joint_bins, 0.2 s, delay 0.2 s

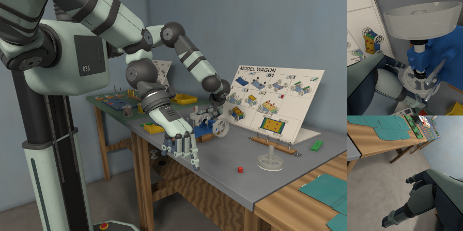R joints 124 32 40 117 61 23 16, 505 -251 142, 0 0 -100, 88 -48 0, 60, tips 12 -11 103, 13 86 105, 6 37 62, -9 34 55. L joints 101 -8 3 67 62 -43 -9, 463 314 68, -77 31 -55, -58 -71 41, 55, tips 13 7 104, 13 -84 106, 5 -38 53, -8 -36 47. Torso joints 758. Base. Camera 638 -686 374, -30 91 -28, 95 30 -4

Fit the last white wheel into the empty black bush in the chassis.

128 128 128 128 128 128 128 188 128 128 128 128 128 128 128 128 128 128 128 128 143 139 143 141 125 143 146 189 128 128 128 128 127 128 128 129 130 128 129 131 128 128 128 128
